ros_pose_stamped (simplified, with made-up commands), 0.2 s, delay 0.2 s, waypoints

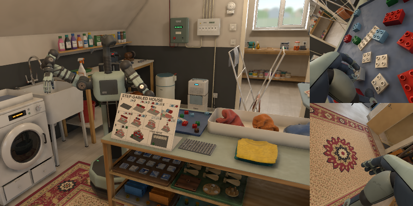R 435 -357 291, 0 0 -100, 100 0 0, 81, tips 13 -10 103, 18 89 104, 3 90 105, -11 90 102. L 451 389 55, -1 0 -100, 53 -84 0, 28, tips 13 -11 91, 13 -68 91, 5 -37 62, -8 -34 55. Base. Camera 2085 174 701, -94 10 -31, 11 99 -2
right_pose: {position: {x: 0.4352, y: -0.3565, z: 0.2907}, orientation: {x: -0.707, y: -0.707, z: 0.001, w: 0.000}}
right_gripper: {position: 0.0806}
right_thumb: {thumb_x: 0.0126, thumb_y: -0.0104, thumb_z: 0.1033}
right_index: {index_x: 0.0177, index_y: 0.0890, index_z: 0.1043}
right_middle: {middle_x: 0.0033, middle_y: 0.0896, middle_z: 0.1053}
right_ring: {ring_x: -0.0105, ring_y: 0.0899, ring_z: 0.1022}
left_pose: {position: {x: 0.4512, y: 0.3888, z: 0.0548}, orientation: {x: 0.960, y: 0.278, z: -0.006, w: 0.000}}
left_gripper: {position: 0.0284}
left_thumb: {thumb_x: 0.0132, thumb_y: -0.0112, thumb_z: 0.0908}
left_index: {index_x: 0.0131, index_y: -0.0678, index_z: 0.0914}
left_middle: {middle_x: 0.0050, middle_y: -0.0366, middle_z: 0.0619}
left_ring: {ring_x: -0.0085, ring_y: -0.0341, ring_z: 0.0551}
base: {forward: 0.0000, left: 0.0000, turn_left: 0.000}

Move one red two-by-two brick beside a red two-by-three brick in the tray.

right_pose: {position: {x: 0.4353, y: -0.3561, z: 0.2907}, orientation: {x: -0.707, y: -0.707, z: 0.001, w: 0.000}}
left_pose: {position: {x: 0.4514, y: 0.3891, z: 0.0588}, orientation: {x: 0.958, y: 0.286, z: -0.008, w: -0.001}}
left_gripper: {position: 0.0291}
left_thumb: {thumb_x: 0.0124, thumb_y: -0.0110, thumb_z: 0.0910}
left_index: {index_x: 0.0131, index_y: -0.0684, index_z: 0.0924}
left_middle: {middle_x: 0.0050, middle_y: -0.0366, middle_z: 0.0618}
left_ring: {ring_x: -0.0085, ring_y: -0.0341, ring_z: 0.0552}
base: {forward: 0.0002, left: 0.0000, turn_left: -0.001}
